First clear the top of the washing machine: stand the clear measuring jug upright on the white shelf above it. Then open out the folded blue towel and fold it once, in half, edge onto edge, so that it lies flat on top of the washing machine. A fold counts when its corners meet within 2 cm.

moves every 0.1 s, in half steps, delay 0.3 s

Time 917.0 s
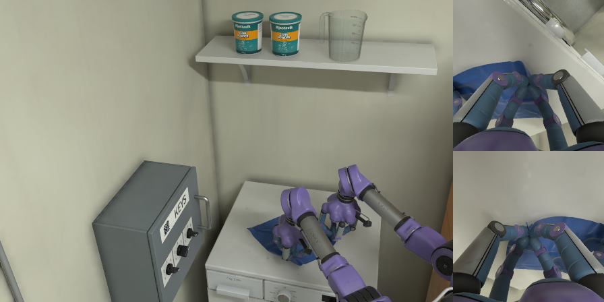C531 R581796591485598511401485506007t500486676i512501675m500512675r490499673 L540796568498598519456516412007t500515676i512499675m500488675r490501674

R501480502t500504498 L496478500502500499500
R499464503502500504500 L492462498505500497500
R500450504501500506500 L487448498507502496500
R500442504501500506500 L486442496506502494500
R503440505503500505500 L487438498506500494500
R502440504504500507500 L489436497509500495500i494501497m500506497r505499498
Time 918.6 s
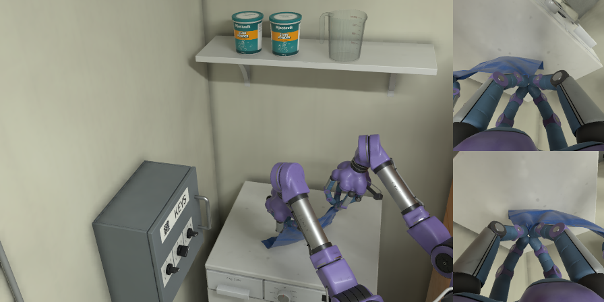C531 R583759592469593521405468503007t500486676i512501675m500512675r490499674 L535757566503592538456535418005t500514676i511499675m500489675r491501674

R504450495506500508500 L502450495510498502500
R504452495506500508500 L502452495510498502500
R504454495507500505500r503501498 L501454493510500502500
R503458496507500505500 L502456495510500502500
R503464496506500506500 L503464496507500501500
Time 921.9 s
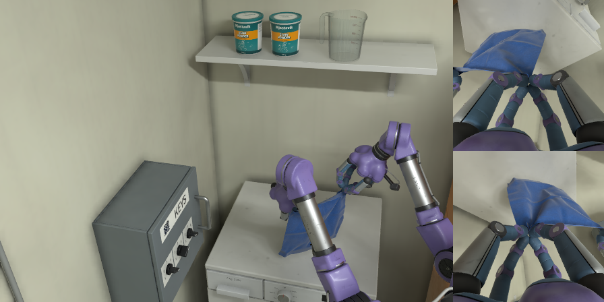C531 R587739586453584527413451498007t500486677i512501675m500512675r490499674 L538737559504584555455550426006t500514677i512499675m500488676r490501675

R452550589513508495500t500509495i488499493m500489494r509501495 L453550591506494511500t500492496i489501494m500511494r509499495
R451556587514508497500t500511494i485499491m500486492r512501493 L452556589507492510500t500491495i487501492m500514492r512499493
R455562585515510499500t500512493i483499489m500484490r514501491 L456562584507494510500t500489493i485501490m499516490r514499491
R455566578518510500500t500514492i481499488m500482489r516501490 L457568577510494511500t500487492i482501488m499518488r516499489
R459572572519508501500 L461572572513494511500i481501488m499519488r517499489
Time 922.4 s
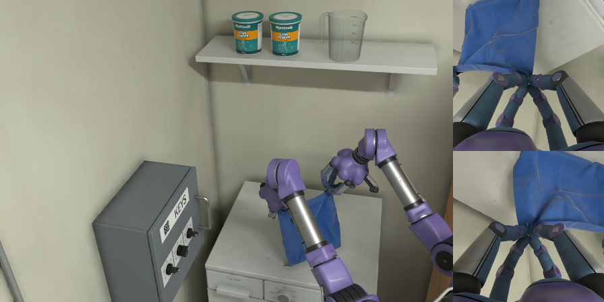C531 R576752606459584536410457499005t500487677i512501675m500511675r491499674 L527750580497583556455549425005t500513677i511499675m501489675r491501675

R462576565520508503500 L466578568515492512500t500487492
R467578561521508505500i480498487m500482488 L467576562517492511500
R469574553522506507500 L470574554515494512500
R476562544519506506500 L476560544513494511500
R480548535515506503500 L482548534512494510500
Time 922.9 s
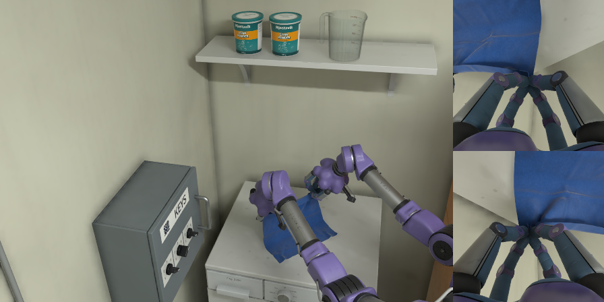C531 R566771625463578551410457500004t500487677i511502675m500511675r492499674 L517769599487577563455552428004t500513676i511500675m500490675r492501674

R486530525511504503500 L486532525510496506500
R490518515508502502500 L491520516506498503500
R495508507 L495508507
Rt500509495i487498493m500488493r509501495 Lt500489494i485500490m500516490r514499491
Rt500504498i494498497m500495498r502501499 Lt500494497i492500495m500508495r507499496
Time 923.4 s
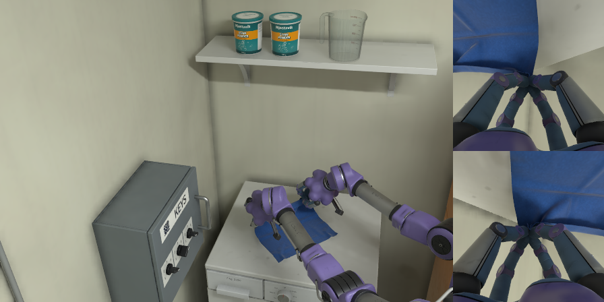C531 R561782634462570561411454498004t500487677i511502675m500511675r492499674 L512780607480570568454555430004t500513676i511500675m500490675r492501674

L500500500502500499500t500496498i495500497m500506497r504499498
Ri493499496m500494497r504501498
Rt500506497
hold
Ri492499496
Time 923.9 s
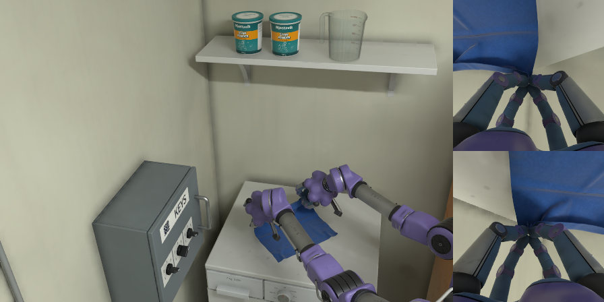C531 R561782634462569561411454498006t500486677i512501676m500512676r491499675 L512780607480569569454556431005t500513677i512499676m501488676r491501675

hold
R504498495499500498500 L503500496497500499500
R508498489495500496500 L507498487493500499500
R515496476487498493500 L514496475486500499500
R520496465480496488500 L520496460479502495500
R526500455476496485500t500507496i491499495m500492496r506501497 L525500448474502493500t500493496i491501495m499510494r507499495
R527506447475496484500t500509495i488499493m500489494r508501495 L528508442471502493500t500492496i488501494m499512493r510499494
R528514447475496484500t500511494i486499491m500487492r511501493 L531516443471502493500t500490494i486501492m500515491r513499492
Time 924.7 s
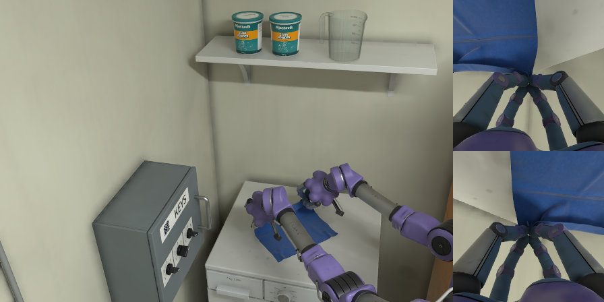C531 R562782631464573558410456499006t500486678i512501677m500512676r491499675 L514780604481573566455553428006t500514677i512499676m501488676r491501675

R527520449474496485500t500512493i483499490m500484490r513501492 L530522446471504493500t500488493i484501490m500517490r515499491
R525524453476496485500t500514492i481498488m500482488r515501490 L527526447471504493500t500486492i481500488m500519488r517499489
R525522457479498486500t500515490i479498486m500480486r517501488 L524528451474502493500t500486491i480500487m499520487r518499488
R521524462480498488500m500480487 L521528459477502494500t500486491
R518526470483498489500t500515491i479498486r517501489 L518530466479502495500
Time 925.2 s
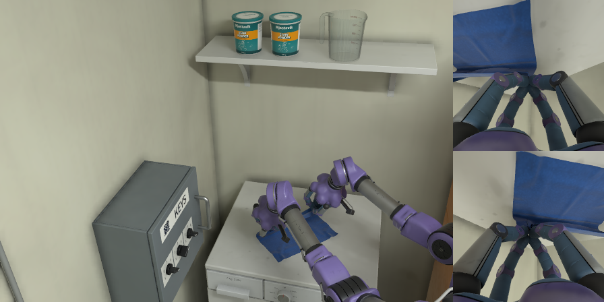C531 R570785616473588538405470504004t500487677i512502676m500511676r492499674 L522784588487588545455536418004t500513677i511500676m501489676r492501675

R515528474485498490500 L515528469484500495500
R514526475486498491500t500511493i484498490m500485491r512501493 L514530470486500496500t500490494i486501491m500515491r513499492
R513524477489498492500t500506497i491498496m500493496r504501498 L514528475487502498500t500495497i493501496m500508496r505499497
R512522480490498494500t500505497i492498496m500494497 L512526480487502498500t500496498i494501497m500507497r505499498
R509518484493498495500r504501498 L509520484490500498500
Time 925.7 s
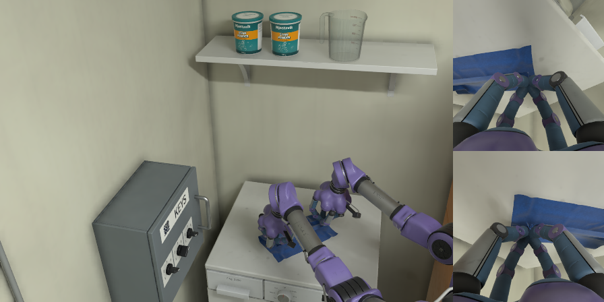C531 R575792607482595524402480506004t500488677i511502676m500511676r493499674 L527791578492595530456523413003t500512677i511499676m500489676r492501675

R506512490494500497500m500492496 L505512488495500498500m499508496
R503506494t500507496 L503506494t500494497i492501496
L501502497
Lr506499496
Lm500509495
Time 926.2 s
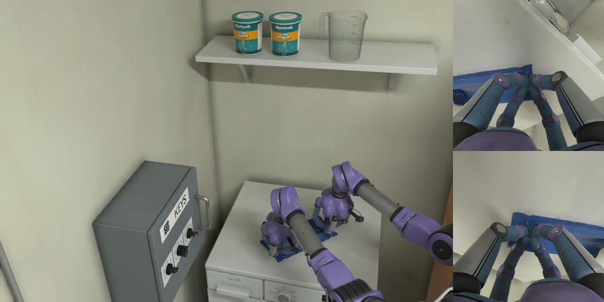C531 R578797603485597517401484506006t500486678i512501677m500512677r491499675 L529796573494597522456517412006t500514678i512500677m500488677r491501676

hold
R500502500 L500502500498502501500
R498508501503500496500 L499508503497502504500
R498516501504500495500 L499516503498504505500
R498520501504500495500 L498520501498506508500
R500520500504502495500 L498520501498506508500
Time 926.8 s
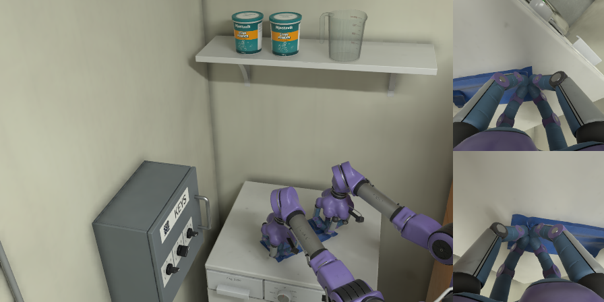C531 R578797603486598517401485506006t500486678i512501677m500512677r491499675 L529797573493597521455516412006t500514678i512500677m500489677r491501676

R499516503 L497516504498504505500
R499510503504500498500 L496512502500502504500
R500504504502500499500 L496504502
Rt500506497m500493496 L498500501i492501496m500508496r506499497
R500500504t500504498i496498498m500496498r501501500 L494498501t500496498i496501498m500504498r502499499
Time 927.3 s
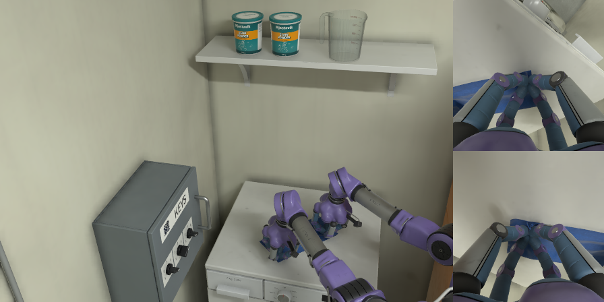C531 R577801603489597520401488507006t500486678i512502677m500512677r491499675 L529801574489597520451512414006t500514678i512499677m500488677r491501676

R502500504t500498500i503498501m500503501r494501502 L494500501t500502500i503501501m500497501r494499502
R503498505t500496501i506498502m500506502r491501503 L494500501t500504501i506501502m500494502r491499503
R501498506t500493501i509499502m500508502r489501503 L496498502t500507501i509500502m500492501r489500503
Ri510499502r492500502 L497498504i507500501
R500500504t500494500i511500501m500507501r493500501 L497498504t500506500i507500500m500493500r493500500
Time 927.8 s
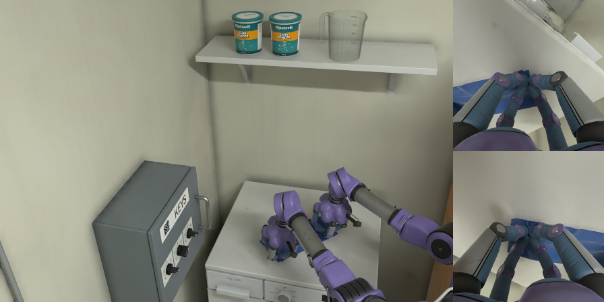C531 R578802604490597521401488507010t500484678i514500678m500514678r487500677 L527802574488597520450512414010t500515678i514500678m500486678r487500677

R501500506i510500501 L495498503t500504500i505500500r496500500
R501500506t500495500i511500501m500506500r494500500 L495498503t500505500i507500500m500494500r494500500
R501500506i510500501 L493500504
R501500506t500495500i511500501m500506500r494500500 L495500503t500505500i506500500m500494500r494500500
R499500507m500504500 L495500503
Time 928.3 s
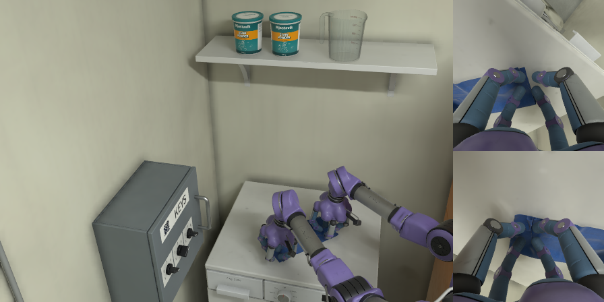C531 R578801605490597521401488507026t500477679i525500678m500523679r477500679 L526801575488597520450512414026t500523679i522500678m500477678r477500679

R499500507t500495500i510499501m500506500r494500500 L495498503t500506500i506500500m500494500r494500500
R501500506t500496500m500504500 L493498504i505500501r496500500
R501500506t500494500i509500501m500506500r494500500 L493498504t500506500i506500501m500494500r494500500
R501500506 L493498504r496500500
R499500507
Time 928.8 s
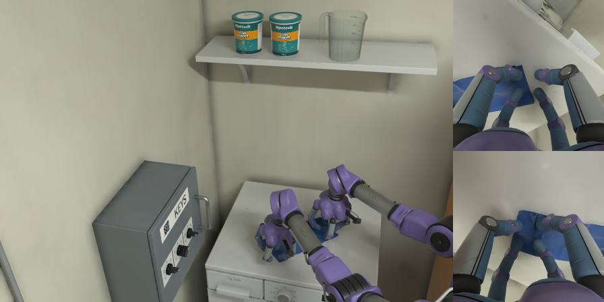C531 R578801607490597521401488507040t500470679i535500678m500530679r470500679 L525801576488597520450512414041t500530679i530500678m500470678r470500679

Ri503499502 Li502500500
R500502500i501500502
Ri500500502
Ri499500501
R500502500500500500500i499500501
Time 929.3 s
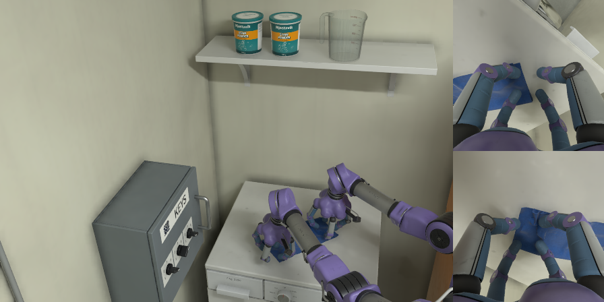C531 R578800608490597521401488507050t500465679i539500679m500535679r465500679 L524801576488597520450512414050t500535679i535500679m500465678r465500679

R503496501492500511500i498500501 L498502501
R505488504481500524500 L498504501
R501482506478500527500i498500500
R493482504481500524500i498500499
R484488499486500516500i498500499 L500502500i501500501
R481494499490500512500
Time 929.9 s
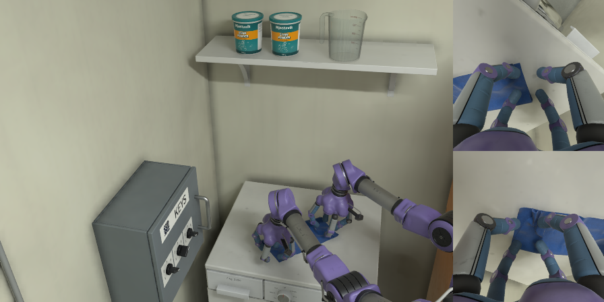C531 R578798609478597511403477509050t500465679i537500680m500535679r465500679 L524801576488597521450512414050t500535679i534500678m500465678r465500679

R484498499495500507500
R493500499
hold
hold
R495504491504500495500
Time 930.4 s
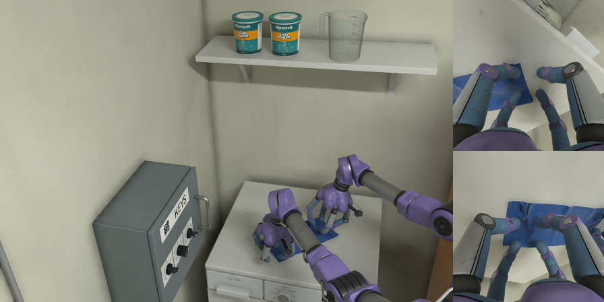C531 R574797608469595503406469511050t500465679i535500679m500535679r465500679 L524801576488597520450512414050t500535679i534500678m500465678r465500679

R492508484508500489500 Li502500501
R491512482508500489500 Li503500502
R496514488
R499512494503500496500
R502510499
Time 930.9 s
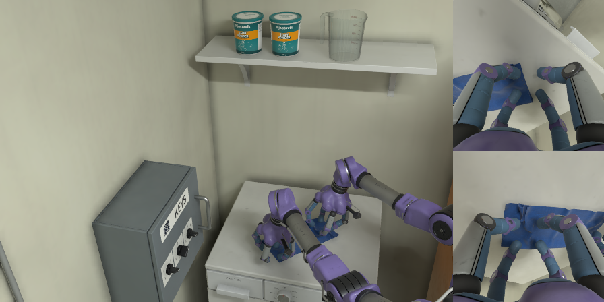C531 R573798606473596507404472509050t500465679i535500679m500535679r465500679 L524801576488597520450512414050t500535679i534500678m500465678r465500679

R504506503500500500500
R511504508 Li504500501
R513502511
R513500511
R513500511
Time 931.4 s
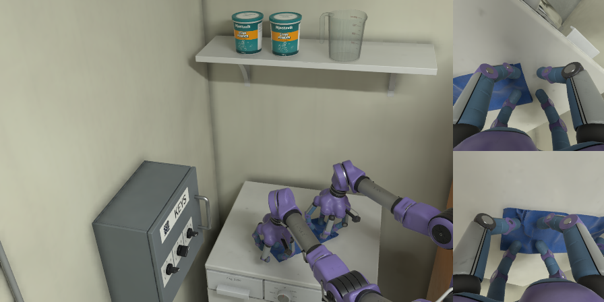C531 R573800605475596508404474509050t500465679i535500679m500535679r465500679 L524801576488597520450512414050t500535679i534500679m500465678r465500679

R512500510
hold
R504500503
hold
Li504500502
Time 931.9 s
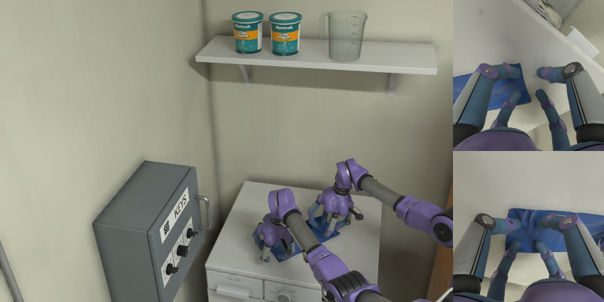C531 R577800608475596508404474509049t500466678i535500679m500535679r465500679 L524801576488597520450512414050t500535679i534500679m500465678r465500679

Rt500498501
R501502502
R505502504
R508502507
R510502506
R507498505
R505496504 Li504501501
R500490500
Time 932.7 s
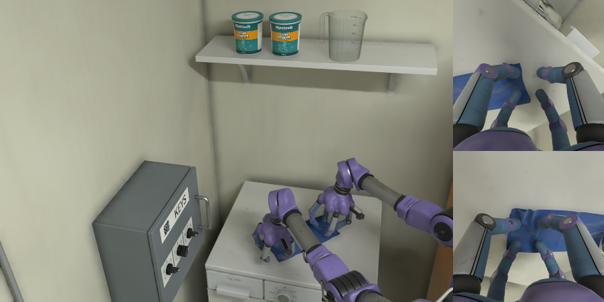C531 R578800609475596508404474509049t500466679i535500679m500535679r465500679 L524801576488597520450512414050t500535679i535500679m500465678r465500679

R495482491
R494482485t500501500
R493488483
R496494488
R496496493
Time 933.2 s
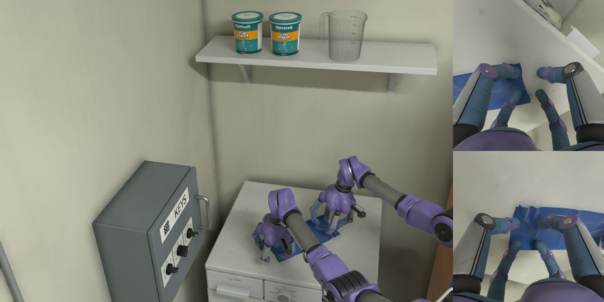C531 R578797608475596508404474509051t500464679i535500679m500535679r465500679 L524801576488597520450512414050t500535679i535500679m500465678r465500679

Li504501502
hold
hold
R500496500 L502498499
R500490500t500495500i505500500m500505500r495500500 L502490499t500506500i511501501m500494500r493500500
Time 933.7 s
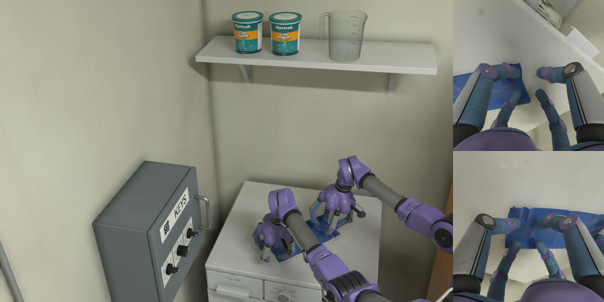C531 R578796606475596508404474509050t500465679i535500679m500535679r465500679 L524801576488597520450512414050t500535679i535500679m500465678r465500679

R500478500t500483500i517500500m500517500r483500500 L500478500t500518500i525501500m500482500r481500500
R500468500t500481500i519500500m500519500r481500500 L500464500t500519500i523500499m500481500r481500500
R505460497502500499500 L503452496i512499499
R514454493504500498500 L508444489501500497500t500505500i501499499
R524448485505502497500 L514438484503502496500
R530444480505502497500 L517434477504502495500
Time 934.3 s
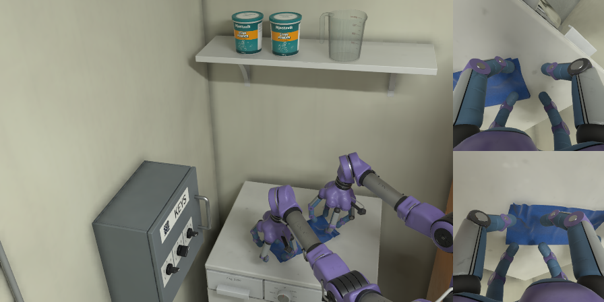C531 R578791606475596508404474509082t500449679i550500679m500550679r450500679 L524795576488597521450512414083t500552679i557501679m500449678r449500679

R533442478507502496500 L521430475504502495500
R536442479506502494500 L521430475503502494500i499500500
R534444480506502494500 L521434475503502494500
R531448481506502494500 L517440477503502494500
R524462485504502495500 L514456484
